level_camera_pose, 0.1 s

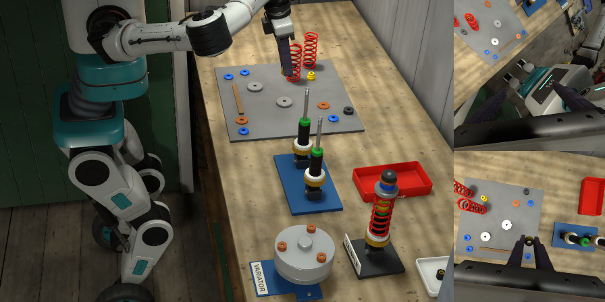R 155 919 1521, 17 98 3, 13 0 -99, 24. L -125 658 1784, -22 91 -36, -36 -42 -83, 128. Base. Camera 1124, 0 62 78, 100 1 0
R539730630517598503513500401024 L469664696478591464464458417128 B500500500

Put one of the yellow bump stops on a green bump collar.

R541723618518598501502500400000
